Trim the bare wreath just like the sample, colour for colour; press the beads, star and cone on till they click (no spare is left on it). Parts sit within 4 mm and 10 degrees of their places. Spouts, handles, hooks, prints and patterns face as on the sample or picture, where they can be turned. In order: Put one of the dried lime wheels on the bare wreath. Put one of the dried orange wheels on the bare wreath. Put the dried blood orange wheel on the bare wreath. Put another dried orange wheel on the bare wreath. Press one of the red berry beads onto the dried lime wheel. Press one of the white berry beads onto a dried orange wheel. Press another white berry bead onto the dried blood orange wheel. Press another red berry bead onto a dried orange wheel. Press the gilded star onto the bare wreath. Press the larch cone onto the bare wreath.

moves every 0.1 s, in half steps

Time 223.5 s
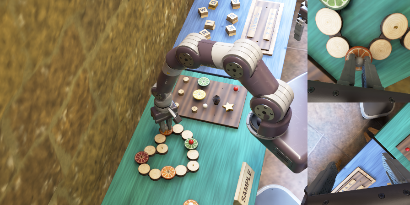C549 R628778575500600501417500444094e640665534 L484838512500600500409500459018e513720494

L504500498500500500512
hold
hold
hold
hold
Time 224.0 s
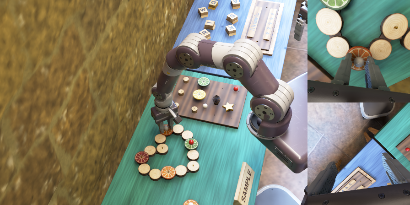C549 R628778575500600501417500444094e640665534 L485838512500600500409500459030e513720494

L502486499
L502472499
L503460501500502500500
L509454504500506500500
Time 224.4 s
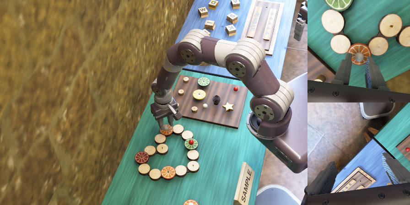C549 R628778575500600501417500444094e640665534 L485831512500600500408500460030e514716493

L529460517500516500500
L549470531500526500505
L561482541500532500500
Re500498500 L566492543500534500500e542492526
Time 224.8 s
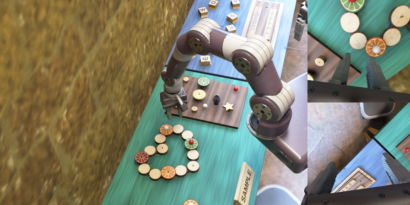C549 R628778575500600501417500444094e640665534 L494826518500600500403500476035e521709497

L565498541500534500500
L565500541500534500500
L568502542501534497500
L566502543501534497500
